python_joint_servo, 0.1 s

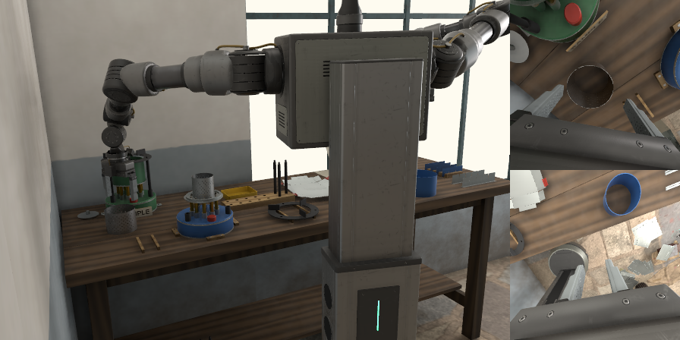R joints 127 56 -128 121 -75 13 -38, 432 -400 323, 0 -1 -100, 14 -99 1, 38. L joints 90 64 -125 62 -58 16 55, 462 661 127, 0 0 -100, -61 -79 0, 110. Torso joints 853. Base. Camera -1076 418 582, 96 -14 -25, -16 -99 -3
right.servo_j([2.209, 0.978, -2.236, 2.108, -1.306, 0.233, -0.667])
right.gripper.move(0.038)
left.servo_j([1.565, 1.110, -2.177, 1.081, -1.017, 0.271, 0.961])
left.gripper.move(0.110)
torso.move(0.853)
base.move(0.000, 0.000, 0.000)

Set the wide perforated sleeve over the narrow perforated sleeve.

right.servo_j([2.210, 0.980, -2.236, 2.111, -1.307, 0.233, -0.667])
left.servo_j([1.481, 1.077, -2.170, 1.004, -0.949, 0.299, 0.952])
